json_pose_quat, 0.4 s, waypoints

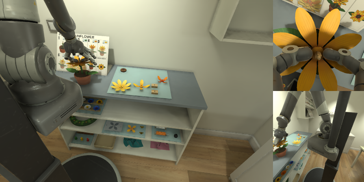R 475 253 164, 33 19 -93, 61 -79 6, 18, tips 0 -23 158, 30 97 176, 0 18 160, -30 98 175. Base. Camera -149 -453 608, 72 31 -62, 44 -90 5
{"arm": {"position": [0.475, 0.253, 0.164], "rotation": [0.036, -0.927, -0.322, -0.188], "gripper": 0.018, "thumb": [0.000, -0.023, 0.158], "index": [0.030, 0.097, 0.176], "middle": [0.000, 0.018, 0.160], "ring": [-0.030, 0.098, 0.175]}, "base": [0.000, 0.000, 0.000]}

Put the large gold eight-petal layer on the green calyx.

{"arm": {"position": [0.475, 0.253, 0.166], "gripper": 0.023, "thumb": [0.000, -0.026, 0.158], "index": [0.030, 0.096, 0.176], "middle": [0.000, 0.021, 0.160], "ring": [-0.030, 0.097, 0.175]}, "base": [0.000, 0.000, 0.001]}
